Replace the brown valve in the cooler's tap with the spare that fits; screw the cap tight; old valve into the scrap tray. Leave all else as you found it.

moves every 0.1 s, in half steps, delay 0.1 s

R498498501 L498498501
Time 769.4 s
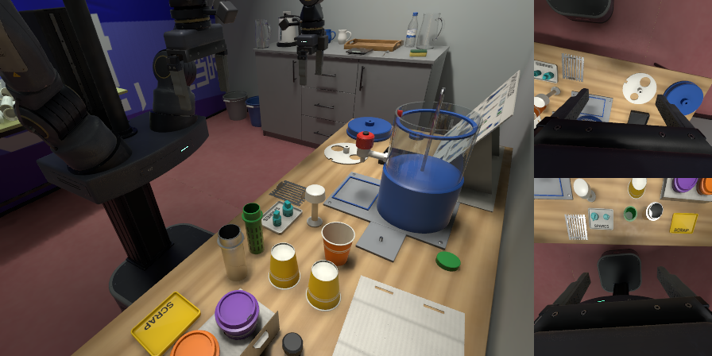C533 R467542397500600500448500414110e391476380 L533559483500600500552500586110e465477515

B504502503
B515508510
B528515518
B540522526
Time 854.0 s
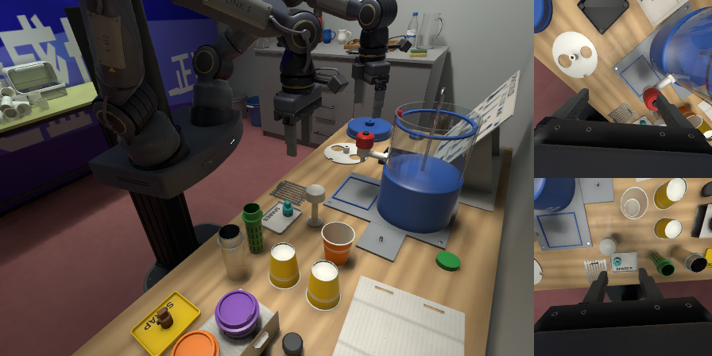C533 R514572393500600500440500420050e444479379 L566572446501600499515499401110e519496506

L522490589501482502500
L519490579501484502500
L514492559500486500500
L508496540500490500500
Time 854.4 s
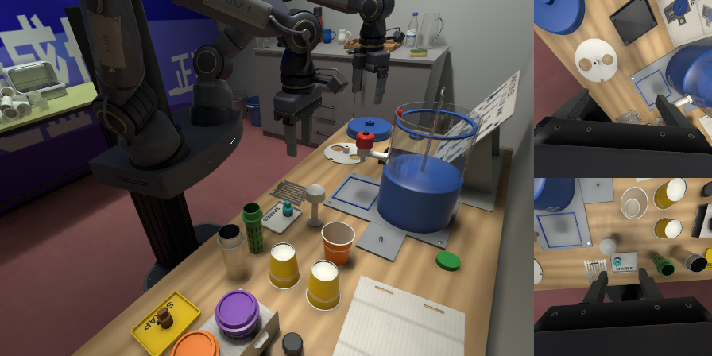C533 R514572393500600500440500420050e444479379 L571570465500600499528499404110e516493517

L503498521
hold
hold
hold
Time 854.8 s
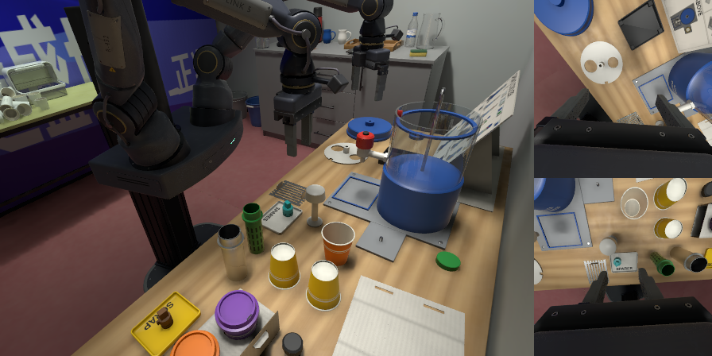C533 R514572393500600500440500420050e444479379 L572570468500600499531499405110e515492520

hold
L497498499
hold
L497498499
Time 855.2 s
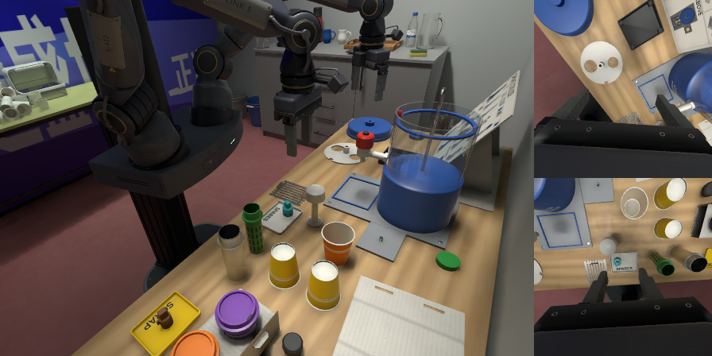C533 R514572393500600500440500420050e444479379 L572570468500600499531500405110e515492520

hold
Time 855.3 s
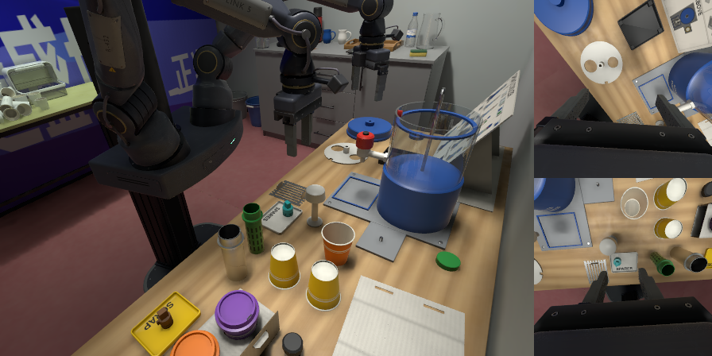C533 R514572393500600500440500420050e444479379 L572570468500600500531500405110e515492520

hold
hold
hold
hold
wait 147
done
